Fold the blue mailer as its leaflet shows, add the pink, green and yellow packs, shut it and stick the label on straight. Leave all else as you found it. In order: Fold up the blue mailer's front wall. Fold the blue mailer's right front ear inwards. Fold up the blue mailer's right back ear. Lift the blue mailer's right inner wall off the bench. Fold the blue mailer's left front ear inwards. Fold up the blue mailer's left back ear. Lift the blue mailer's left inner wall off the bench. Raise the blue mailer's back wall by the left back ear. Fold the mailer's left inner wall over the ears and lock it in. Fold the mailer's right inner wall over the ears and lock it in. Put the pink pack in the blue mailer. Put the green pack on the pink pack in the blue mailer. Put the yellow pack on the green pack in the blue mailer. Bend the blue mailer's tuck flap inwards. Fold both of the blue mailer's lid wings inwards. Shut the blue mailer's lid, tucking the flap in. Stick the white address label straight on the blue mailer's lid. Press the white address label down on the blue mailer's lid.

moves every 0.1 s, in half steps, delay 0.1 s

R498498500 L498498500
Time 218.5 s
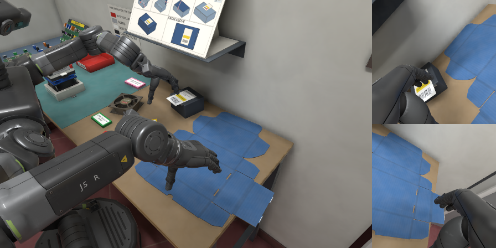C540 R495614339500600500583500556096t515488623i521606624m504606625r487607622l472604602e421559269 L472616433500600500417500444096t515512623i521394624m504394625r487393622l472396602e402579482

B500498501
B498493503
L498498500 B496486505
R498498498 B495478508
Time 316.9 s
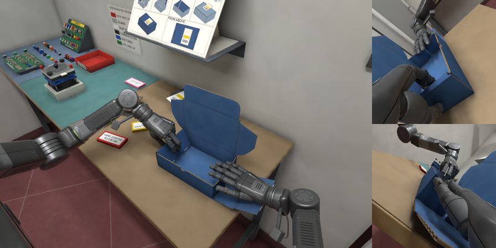C540 R527661355457583536433445549030t555604574i527644597m504654602r483644598l460622586e536616262 L476649397527596498421523557024t516462623i524423626m506423624r490456556l478458551e382630379

L504530498513500525500
L502532498513500525500
L502532498506500519500
Ri502497503
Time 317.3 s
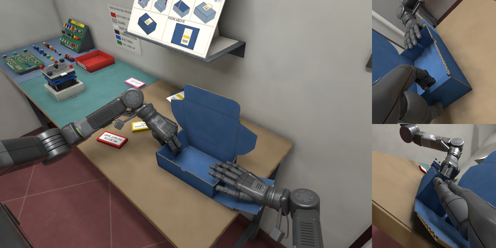C540 R526661355457583535433445549031t555604574i526645596m504654602r483644598l460622586e536616262 L476650397514599509419506559021t516461623i523425625m506425624r490456554l478458551e385627381

hold
Ri502497503l502493507
hold
hold
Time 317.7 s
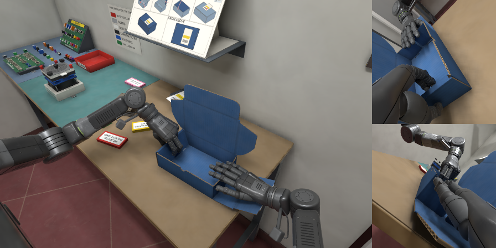C540 R527661355457583535433445549030t555604574i527643597m504654602r483644598l460622586e536616262 L476650397511599510419503559021t516461623i523425625m506425624r490457554l478458551e386626381

L500518500t502482493i500507500m500506499r500501503l501500501
L500508498t504470485i499514498m500513496
L502506498t504470484
Lt504467483i499513497m499512496
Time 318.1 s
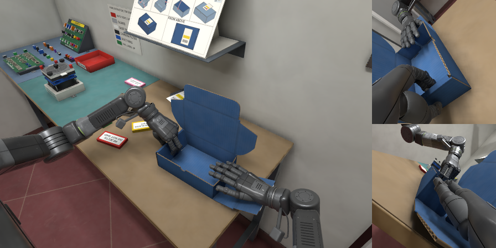C540 R527661355457583535433445549030t555604574i527644596m504654602r483644598l461623585e536616262 L476650397510599510419502559013t515459623i523431624m506431623r490457555l478458552e386626382

L504508498t505466481
Lt505464480i499510497m499509498
Ri500498503l500492508 Lt506463479i499510497m500509497
Lt506463478i499511497m500510497
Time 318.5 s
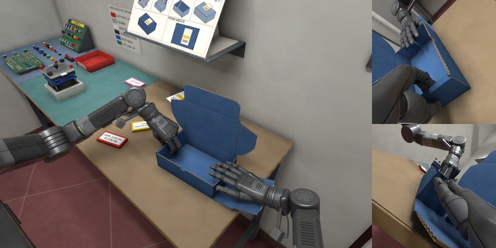C540 R527661355457583535433445549030t555604574i527644596m504654602r483644598l461623585e536616262 L475649397510599510419502559009t515458623i523434624m506434623r490457556l478458552e386626382

Ri500497503 Lt506462477i499512496
Ri500497503 Lt506461476m500511496
Lt506461475i499513496
Ri501497503 Lt507460473m499512495l500500499
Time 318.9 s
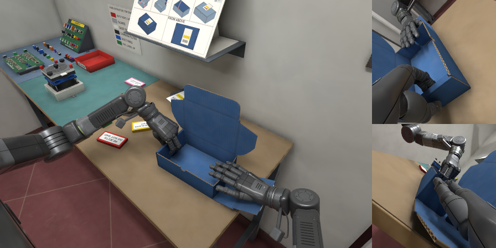C540 R527661355457583535433445549030t555604574i527643597m504654602r483644598l460623585e536616262 L475649397510599510419502559009t515457623i523434624m506434623r490457556l478458552e386626382

Lt507459473r500500499
Li499514495
Lm500512495
Lt507459472
Ri501499502 Li499512496
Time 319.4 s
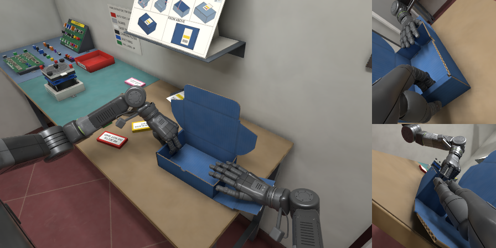C540 R527661355457583535433445549029t555604574i527642598m504654602r483644598l460623585e536616262 L475649397509599510419502559008t515457623i523434624m505434623r490456556l478458551e386626382

Rl500493508 L504510498496498502500
Ri500498503 Lt506461474m500510496
Ri500497503 L504516498498498502500t505467481i499507498m500506498
Rl500493507 L504522498498498504500t504473486i499503499m500503499
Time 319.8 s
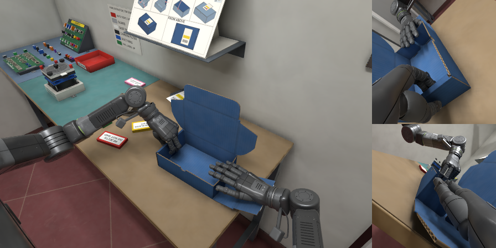C540 R527661355457583535433445549030t555604574i527644596m504654602r483644598l460624584e536616262 L475649397509599511419501559007t515457623i523435624m506435623r490456556l478458551e387625382

Ri501497503l500493508 L504530498t503477489i499501500m499500500
L502538498t502481492m499501500
L502542500t502483493i500501500m500501500
Rl501491509 L500546500t501484494i501500500m500501500
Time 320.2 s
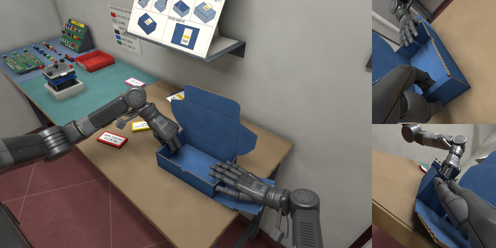C540 R526661355457583535433445549030t555604574i526643597m504654602r483644598l459624584e536616262 L476650397509599512419500558009t516458623i523434624m506434623r490456555l478458551e387626382

L500548500t501485494m500499500
Ri502498502 L500550500t501485494i500499500r500500501
Rl502492508 L498552500t501485494
Rl502492508 L498552500
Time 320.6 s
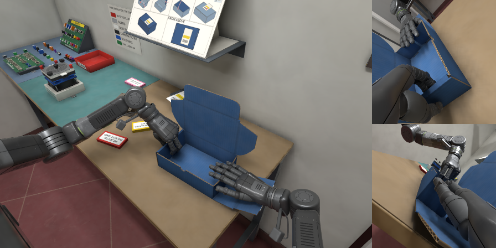C540 R526661355457583535433445549029t555604574i526642598m504654602r483644598l459623585e536616262 L476650397510599513419501559011t516460624i523434624m506433623r490457554l478459551e387626382

Ri502499502 L496554500t501485494i500499500
Lm500499500
L496554500
Ri502498503 Lt501485495
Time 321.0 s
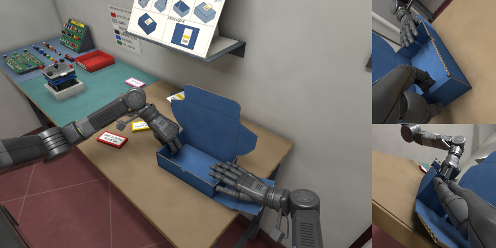C540 R526661355457583535433445549030t555604574i527644596m504654602r483644598l460622585e536616263 L476650397511598513419501559013t516460624i523432624m506432623r490457554l478459551e387626381

Ri502498503
R503502506500500500500i502497504 L503504506500500500500
hold
R502506502i501495506l501493507 L504504504
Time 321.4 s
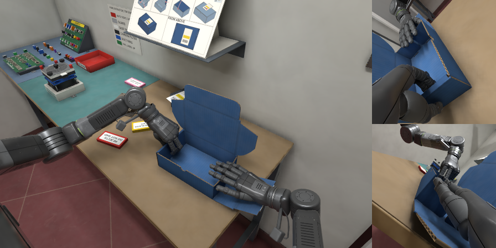C540 R527661355457582537433443548030t555604574i528644596m504654602r483644598l461620588e536616263 L476650397511598515419500559012t516459624i523432624m506432623r490456555l478458551e386626382

Ri500494506l501496504 Lt500486495i500501500m500501500
Ri499495505l500497503
R498510496i499499500
Ri499502497
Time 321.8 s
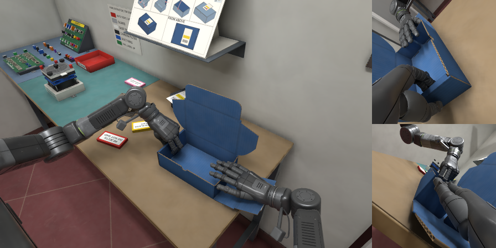C540 R527660356457582537433444548028t555604574i528639601m504654602r483644598l461619589e536616262 L477650398511598515419501559011t516458624i523433624m506432623r490456555l478458551e386626382

R498510496i499502498l500498502 Lt501484494i500502500m500502500
R499520492490502499500i499502498l500498502 L502504498493498505500t502477489i499506498m500506498
R501532488484502498500l500499501 L502504496487498510500t502476488
R501532488484502498500i500501499l500499501 L504504496489498509500t502474488i499507498m500507498
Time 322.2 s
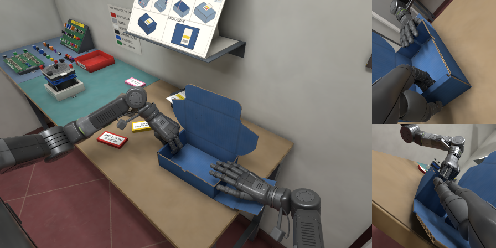C540 R527661355457583536433444549029t555604574i527643598m504654602r483644598l461621587e536616262 L477650398511599513419501559010t516458624i523433624m506433623r490456555l478458551e386626382

R501530488i501500500 Li500506499
R499526490l500495506 Lt504473488
Rl499493508 Li500505499
R497524492i503498503l499492509 L502508498m500505498
Ri503497503l499491510 L502510498
Ri503497504l499491510 Lt505473487
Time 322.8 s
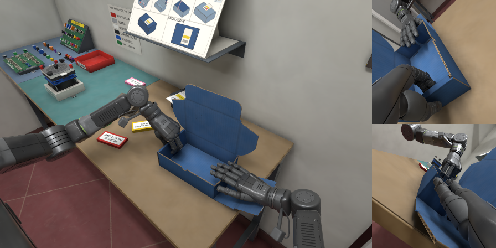C540 R527662354458584534433446552031t555604574i525646593m504654602r483644598l461626581e536616262 L477649397507599510419500558008t515458624i523435624m506435623r490456555l478458551e388625382

Ri503496505l499491511
Ri503495506l499490511
Ri503496505
Ri503495506l499490511 Lt505472487
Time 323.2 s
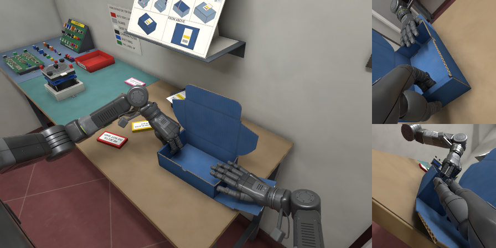C540 R527662354458584534433446551031t555604574i526646594m504654602r483644598l460626581e536616262 L477649397508599510419500558008t515458624i523435624m506435623r490456555l478458551e388625382

Rl499489511 L502512498
Ri503495506l499489512 L502518498
Ri503495506 L502526498t505473487
Ri503495506l499488512 L502534498
L502540498495500505500t503473487i499506498m500506498
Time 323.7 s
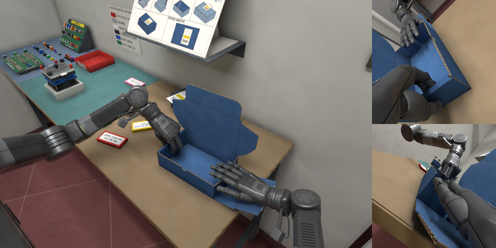C540 R527661354458584534433446551030t555604574i526644596m504654602r483644598l459625583e536616262 L477649397508599511419500558008t515458625i523435624m506435623r490456555l478458551e388625382

Rl500488512 L500544498t503473488
L500548498
Ri504496505 L500552498i500505499
Rl501489511 L500554498
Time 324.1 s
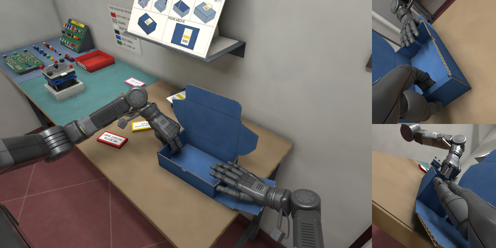C540 R527661354458584534433446551030t555604574i526643597m504654602r483644598l458623585e536616262 L477650397510599511419501559008t515459625i523436623m506436623r490456555l478459551e388625382

Ri504496504 L500556498
Ri503493507l502490510 L498558500
Ri503492508 L498558500
Ri503491509l501490509
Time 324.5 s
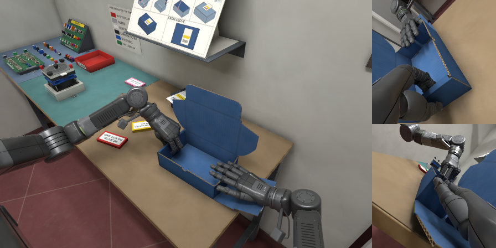C540 R527661354457584535434445551031t555604574i527645596m504654602r483644598l459622586e536616262 L477650397510599511419502559008t515459625i523436624m506436623r490456554l478459551e388625382

Ri504495504l501490509
hold
Ri504496502l500492507
Lt502477490i499502499m500502499
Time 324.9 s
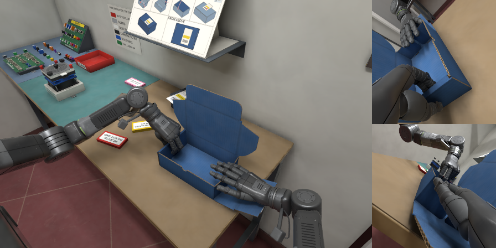C540 R527660354457583535434445551030t555604574i527643598m504654602r483644598l461620588e536616262 L477650397510599512419502559008t515459625i523436624m506436623r490456555l478459551e389625382

Ri503496502l500493506 L498558500t502480492i499500500m500501500
L498558498493500509500t501482493i500499500m500499500
Ri501499500 Lt501484494i500499501m500499501
Ri501500500 Lt501485495i501498501m500498501
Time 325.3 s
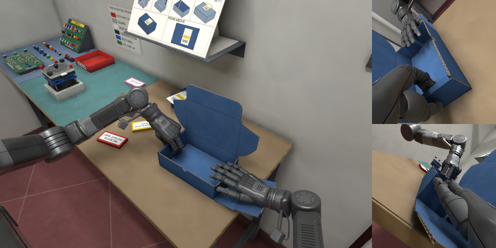C540 R527662354458584535433446551028t555604574i529640599m504654602r483644598l460623584e536616262 L478650397510599512419501559009t515460625i522436624m506435623r490456554l478459551e389625382

Ri500501499l500491509 L496558500t501486495
Ri499502499
L494558501t501486495i500499500m500499500
Ri499501500l501491510
Lt500486496i500499500
Ri499499502l501491510
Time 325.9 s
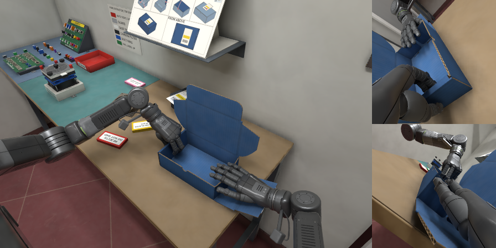C540 R527662354458584535433446551030t555604574i527644595m504654602r483644598l460624583e536616262 L478650397511599512420501560014t515461625i523433625m506433624r490457553l478459551e389626381

Rl501489511 Lt500486496
Ri500497504l501489512
Ri500496505l501488512
Ri500496505
Rl501488512 Lt501486495
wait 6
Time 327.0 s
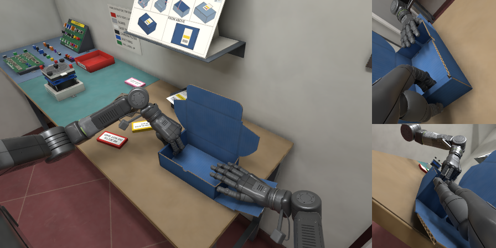C540 R527661354458584535433445551030t555604574i527643597m504654602r483644598l460623585e536616262 L478650397511599512420501560014t515462625i523433625m506433624r490457553l478459551e389626381

hold
hold
hold
Rl502489511
Ri500498502
hold
Rl502489510
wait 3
Ri501499502l501489511
hold
Ri501499502
Ri500498502l502490510
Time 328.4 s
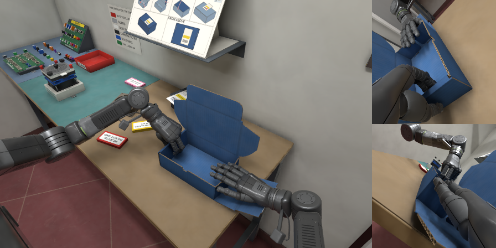C540 R527661354458584535433445551030t555604574i527645596m504654602r483644598l460622586e536616262 L478650397511599512420501560014t515462625i523433625m506433624r490457553l478459551e389626381

Ri500497504
Ri500495506
Ri500494507
Ri500495506l501491508
Ri500497503l501491508
Lt500487496
Rl501492508
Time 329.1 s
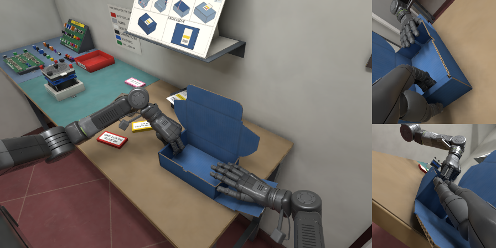C540 R527661354458584535434445551030t555604574i527644597m504654602r483644598l461621587e536616262 L478650397511599512420501560014t515462625i523433625m506433624r490457553l478459551e389626381

Ri500498502l501492508
Rl501491509
Rl501491509
hold
Lt501484495i500501500m500501500r500500503
L488558503t502476491i499505499m500504499l501500501
L489558505t503470487i499508498m499507498
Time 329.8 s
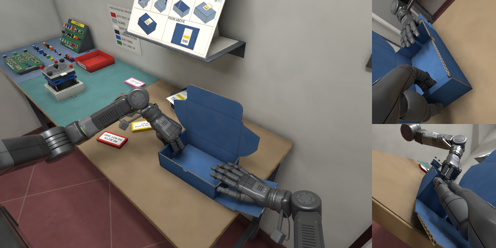C540 R527661354458584535433445551030t555604574i527643597m504654602r483644598l460623585e536616262 L478650397511599512420502560014t515462625i523433625m506433624r490457553l478459551e389626381

L489558505
Ri500499502
Lm500504498
hold
Ri500496504 Ll500500499
hold
Ri500496504
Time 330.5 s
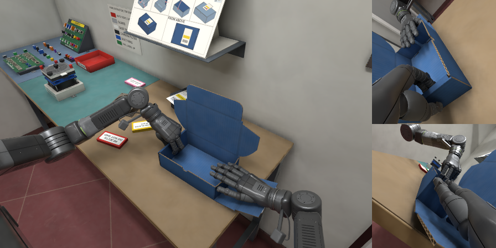C540 R527661354458584535434445551031t555604574i527645595m504654602r483644598l460623585e536616262 L478650397511599513420501560009t515460625i523436624m506436623r490457554l478459551e389626382

Rl501491510
Ri500497503
hold
Ri500498502
